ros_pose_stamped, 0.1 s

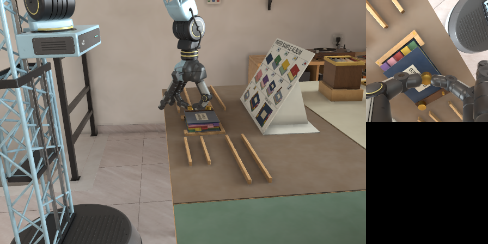R 547 -133 68, -1 0 -100, -82 57 0, 15, tips 0 -21 157, 30 108 171, 0 17 159, -30 108 170. Camera 526 -1330 448, -1 94 -34, 100 -1 -3
pose: {position: {x: 0.5473, y: -0.1334, z: 0.0679}, orientation: {x: 0.462, y: -0.887, z: -0.001, w: 0.003}}
gripper: {position: 0.0145}
thumb: {thumb_x: 0.0000, thumb_y: -0.0212, thumb_z: 0.1569}
index: {index_x: 0.0303, index_y: 0.1077, index_z: 0.1706}
middle: {middle_x: 0.0000, middle_y: 0.0167, middle_z: 0.1590}
ring: {ring_x: -0.0303, ring_y: 0.1078, ring_z: 0.1704}

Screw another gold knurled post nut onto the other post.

pose: {position: {x: 0.5436, y: -0.0766, z: 0.0638}, orientation: {x: 0.650, y: -0.760, z: -0.003, w: 0.000}}
gripper: {position: 0.0000}
thumb: {thumb_x: 0.0000, thumb_y: -0.0057, thumb_z: 0.1487}
index: {index_x: 0.0303, index_y: 0.1080, index_z: 0.1697}
middle: {middle_x: 0.0000, middle_y: -0.0083, middle_z: 0.1435}
ring: {ring_x: -0.0303, ring_y: 0.1080, ring_z: 0.1704}
